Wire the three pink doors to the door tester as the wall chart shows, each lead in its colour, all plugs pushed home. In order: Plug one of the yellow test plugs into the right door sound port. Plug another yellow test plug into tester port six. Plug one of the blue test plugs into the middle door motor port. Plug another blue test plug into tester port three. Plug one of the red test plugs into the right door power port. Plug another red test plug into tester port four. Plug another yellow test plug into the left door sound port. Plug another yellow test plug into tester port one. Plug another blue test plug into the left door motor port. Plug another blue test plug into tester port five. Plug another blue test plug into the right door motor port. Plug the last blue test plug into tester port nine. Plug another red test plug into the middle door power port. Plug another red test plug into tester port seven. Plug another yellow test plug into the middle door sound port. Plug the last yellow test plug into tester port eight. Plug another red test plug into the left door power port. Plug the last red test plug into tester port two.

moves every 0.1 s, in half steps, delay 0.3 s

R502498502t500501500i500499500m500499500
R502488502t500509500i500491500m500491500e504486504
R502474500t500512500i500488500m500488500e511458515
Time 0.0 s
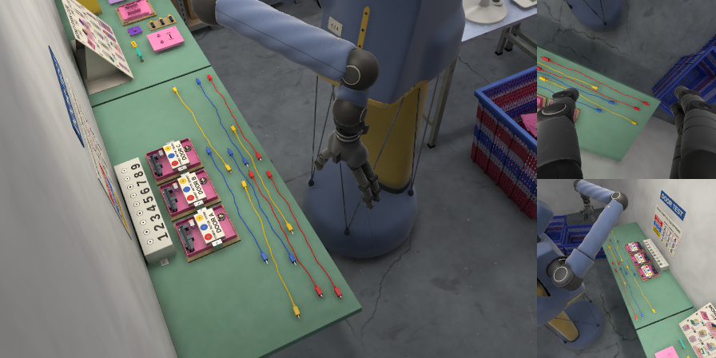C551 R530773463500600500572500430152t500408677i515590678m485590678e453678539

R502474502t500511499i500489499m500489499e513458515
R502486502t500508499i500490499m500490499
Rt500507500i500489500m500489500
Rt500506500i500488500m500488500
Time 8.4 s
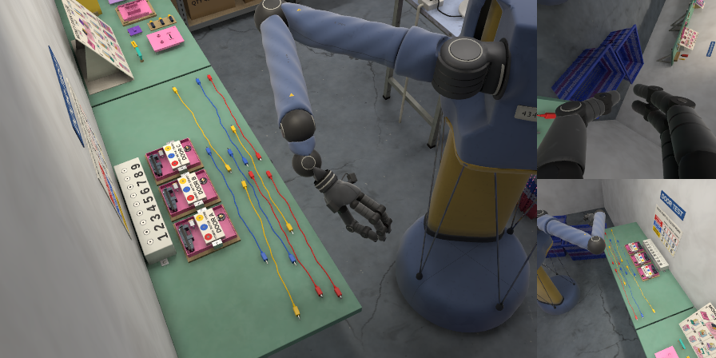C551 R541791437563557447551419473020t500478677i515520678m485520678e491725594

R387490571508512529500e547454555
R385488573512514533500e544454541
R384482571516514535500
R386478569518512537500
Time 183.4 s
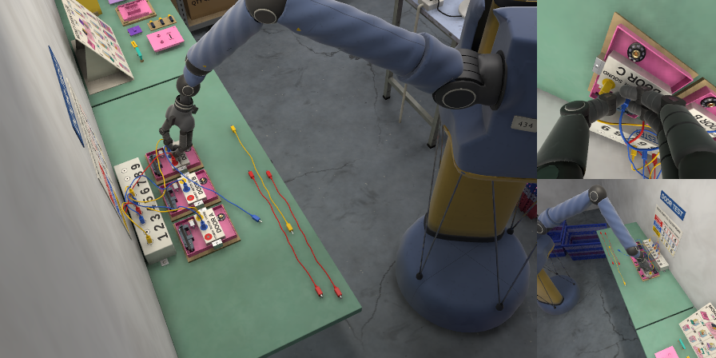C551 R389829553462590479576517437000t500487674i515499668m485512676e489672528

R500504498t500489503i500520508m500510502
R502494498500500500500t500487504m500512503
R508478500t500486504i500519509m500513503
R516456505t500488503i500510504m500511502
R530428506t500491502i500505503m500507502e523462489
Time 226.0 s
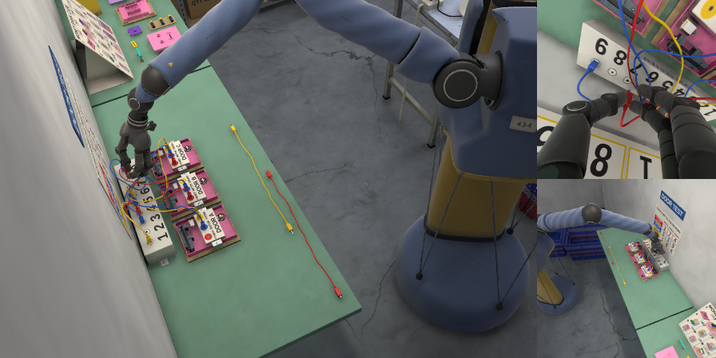C551 R361811516465591476576513436008t500490673i515526678m485515677e492682567

hold
hold
hold
hold
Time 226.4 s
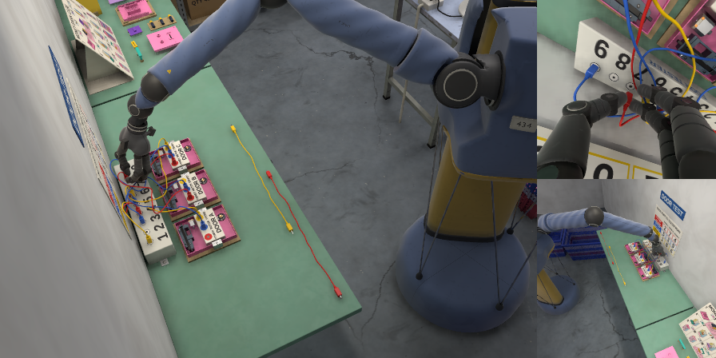C551 R360815516464590477576514436008t500490673i515526678m485515677e490686566

Ri500487497
Ri500485495
Ri500485495
Ri500485494
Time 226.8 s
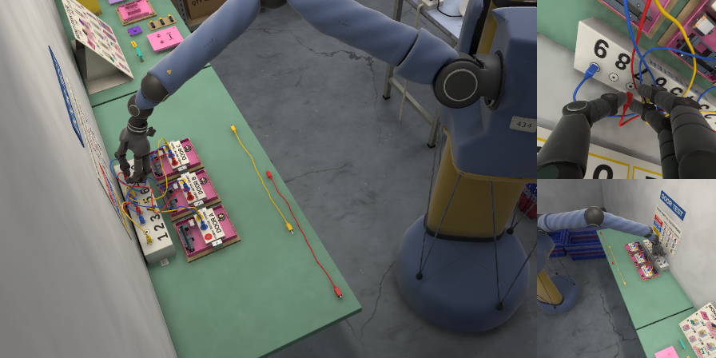C551 R360816516464590477576514436007t500490673i515524678m485515677e490687566

Ri500487495
Ri500488495
Ri500491496
hold
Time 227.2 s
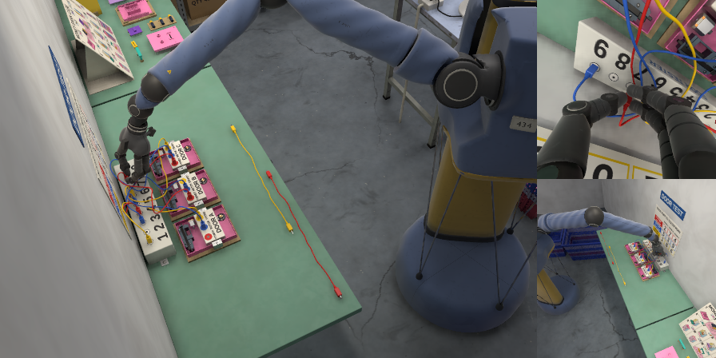C551 R360816516464590477576514436000t500490673i515505671m485515677e490687566

hold
R500504498498500506500
R496512494497500510500
R498512496498500508500
R500508500
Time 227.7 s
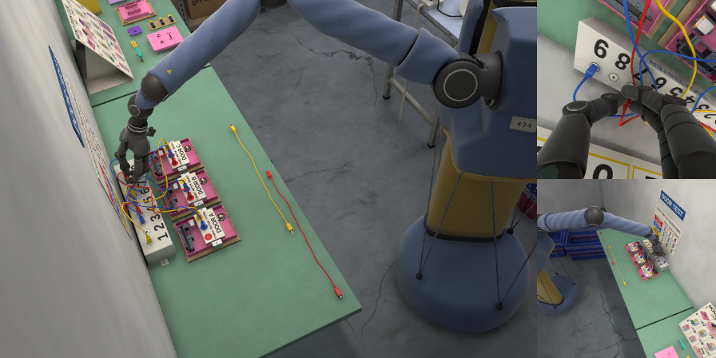C551 R360816516463590477576514436000t500490674i515501670m485515677e490687567

R502504500
R504500500
R506498502
R508496502
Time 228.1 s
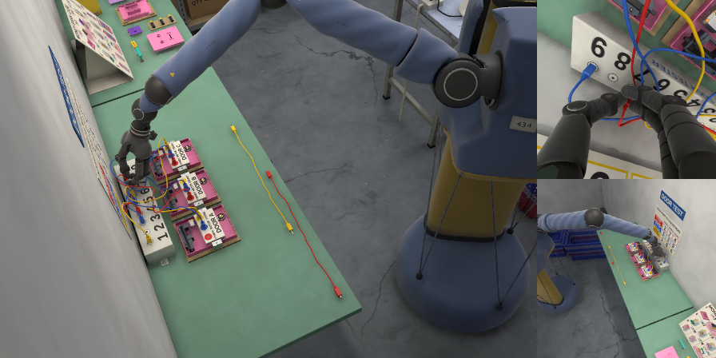C551 R359819515459588475575517436000t500490674i515501670m485515677e490688568

hold
R504498500
R502500500
hold
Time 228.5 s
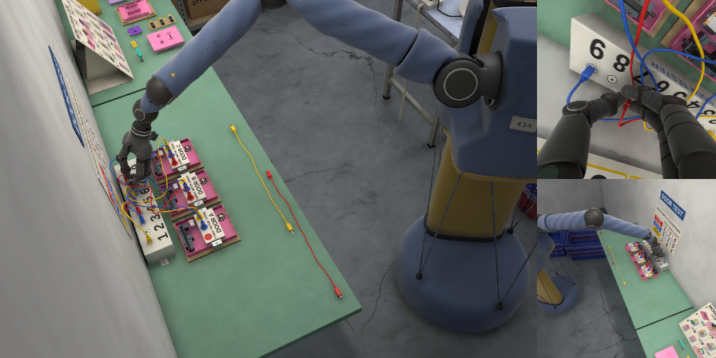C551 R360819515459588475575517436000t500490674i515501670m485515677e490688568

R500500500
R500502500
R502506500
R502506500
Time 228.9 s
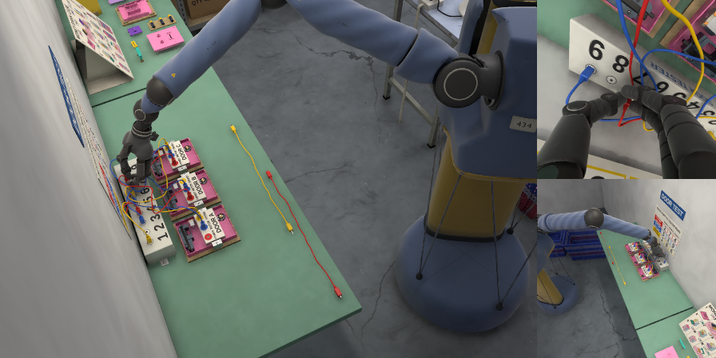C551 R360820515459588475575517436000t500490674i515501670m485515677e490689568

hold
hold
R500506500
R500510500
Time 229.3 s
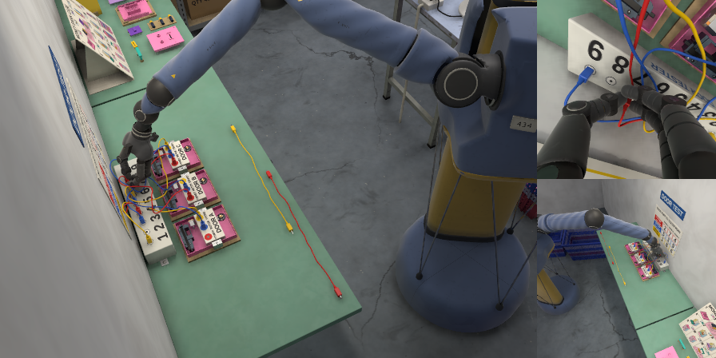C551 R359821515459588475575517436000t500490674i515501670m485515677e489689568

R500514500
R500516500
R500518498
R500520498
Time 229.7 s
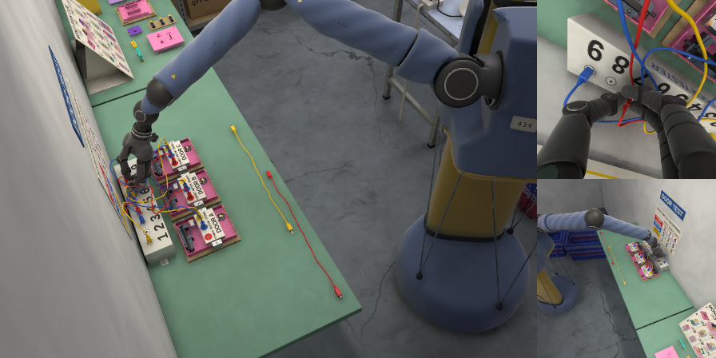C551 R359821515459588475575517436000t500490673i515501670m485515677e489690568

R500522498
R500518500
hold
hold
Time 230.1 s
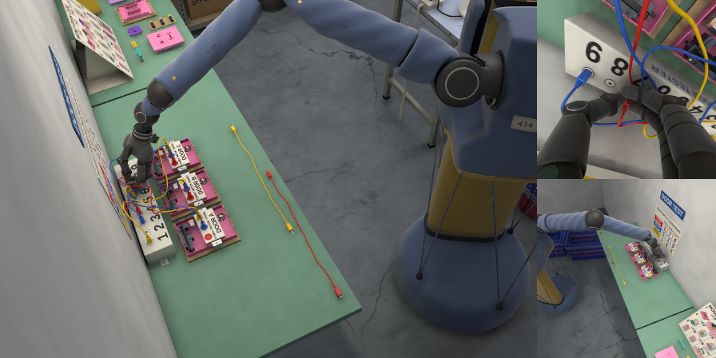C551 R359823515459588475575516436000t500490673i515501670m485515676e488691568

hold
R500506500500500500500t500486504i500519508m500506502
R502494502t500484505m500507503
R508478508t500482505m500508503
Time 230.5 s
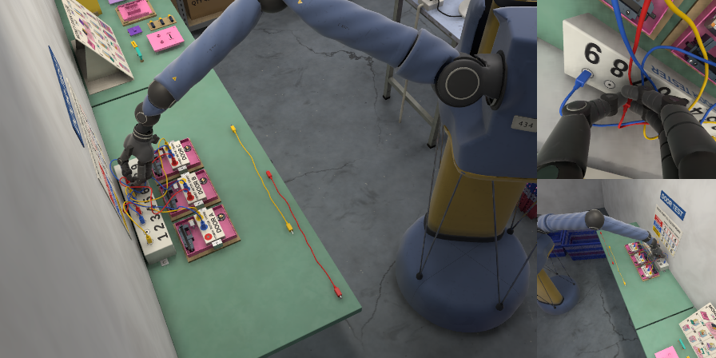C551 R359823515459588475575517436000t500490673i515501670m485515676e488692568

R521458511t500494502i500518507m500506502
R533428516t500501499i500514504m500502500
R537400522t500504499i500504501m500499499
R529396518i500499500m500497499
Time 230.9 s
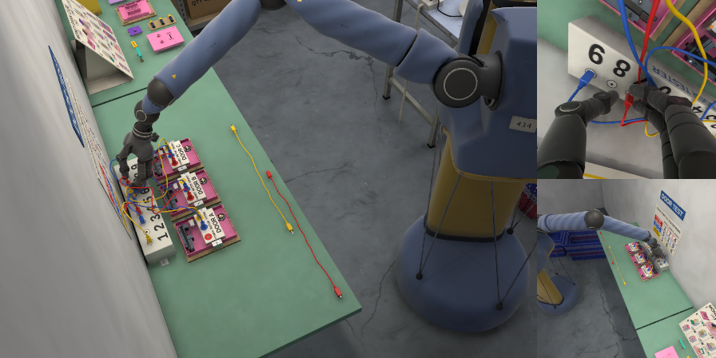C551 R360821517459588475575516436022t500474678i515516676m485522679e490690569

R517412509i500496499
R506450502
R502484500
hold
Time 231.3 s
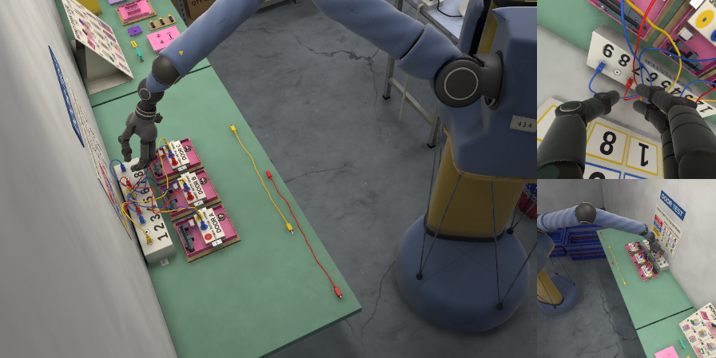C551 R367799520458587475575517436022t500477677i515522679m485521678e500674574

hold
hold
hold
R504494500
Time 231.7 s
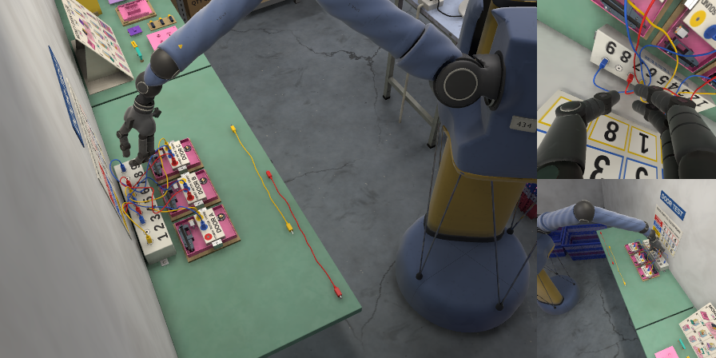C551 R366798520459588475575516436021t500478677i515521678m485521678e500673574

hold
R504496500
hold
hold
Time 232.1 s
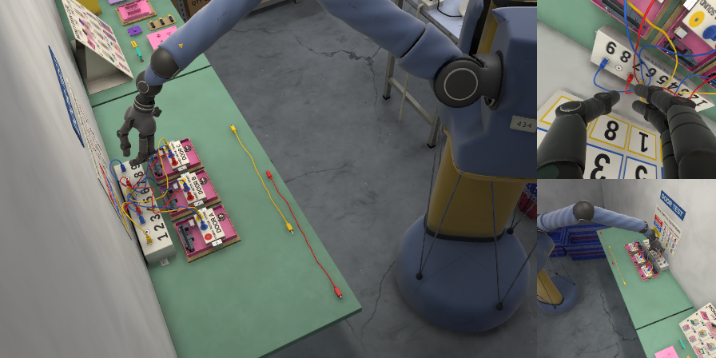C551 R367798520459588475575516436021t500478677i515521678m485521678e501673575

hold
R521490517506494498500
R540486534514488495500
R553482543527482492500
R559486546537476486500
R559492548543470485500e496466434
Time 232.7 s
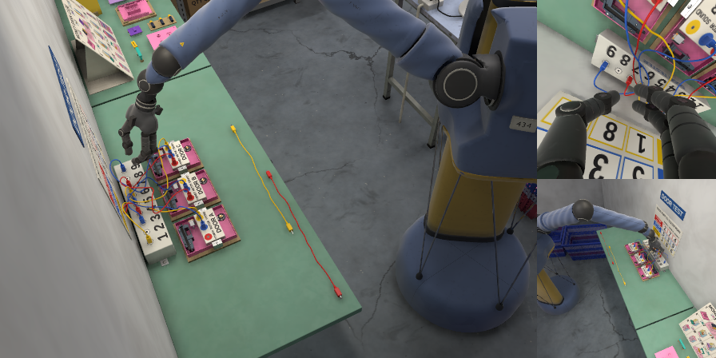C551 R371797524461589477578519440021t500478677i515521678m485521678e503669574

R559496550545468485500e491486451
R561500548545470483500e490484439
R561500550545472483500e487474409
R561502546545470483500
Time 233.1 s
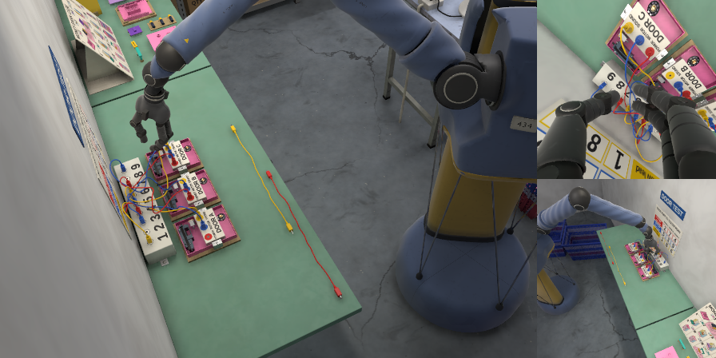C551 R382795534471596495588525460020t500478677i515521678m485521678e505660565

R563504546545470483500
R563508548547470485500
R563510550547470485500
R565514550547470483500
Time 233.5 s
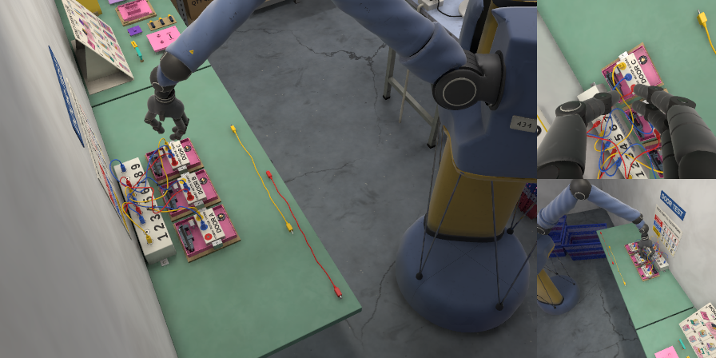C551 R397796546481595524597521493020t500478677i515521678m485521678e507650545

R565518548545470483500
R563520548545470485500
R563522548545468485500
R563526548547470485500
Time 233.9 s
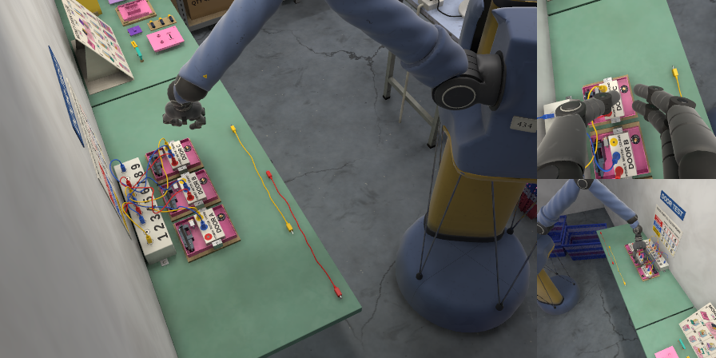C551 R410799557482585550598508521020t500478677i515521678m485521678e506647523

R563530546545470485500
R561536546545470485500
R559540546545470485500
R557550546543472485500
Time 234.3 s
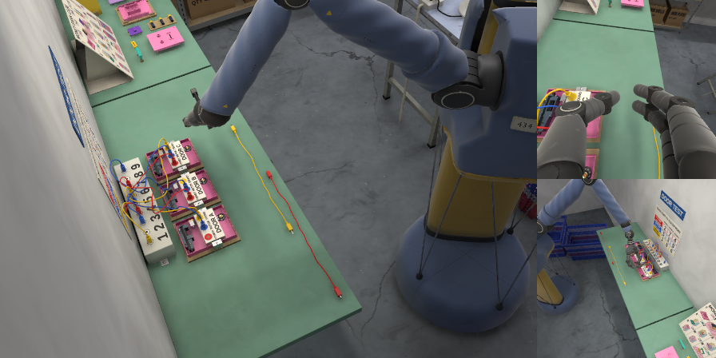C551 R423805567476566571590487542020t500478677i515521678m485521678e502653503

R553558543541472486500e435610480
R546572539529482492500e433610520
R536584532512492497500
R523574521
